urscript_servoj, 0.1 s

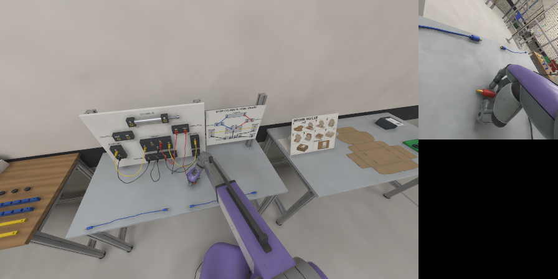R joints -32 70 197 36 -84 -128, 501 401 1, 6 10 -99, -85 52 0, 12, tips 17 26 104, 17 69 105, 6 36 87, -8 32 78, -19 32 71. Torso joints 696. Base. Camera 36 190 920, 70 15 -70, 21 -98 0
servoj([-0.5524, 1.2175, 0.197, 0.6246, -1.4716, -2.2303])
rq_move(223)
set_thumb([0.017, 0.026, 0.104])
set_index([0.017, 0.069, 0.105])
set_middle([0.006, 0.036, 0.087])
set_ring([-0.008, 0.032, 0.078])
set_little([-0.019, 0.032, 0.071])
set_torso([0.696])
set_base([0.000, 0.000, 0.0000])

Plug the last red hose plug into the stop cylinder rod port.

rq_move(238)
set_thumb([0.017, 0.031, 0.104])
set_index([0.017, 0.065, 0.105])
set_middle([0.006, 0.036, 0.086])
set_ring([-0.009, 0.032, 0.077])
set_little([-0.018, 0.032, 0.071])
set_base([0.000, 0.000, 0.0001])
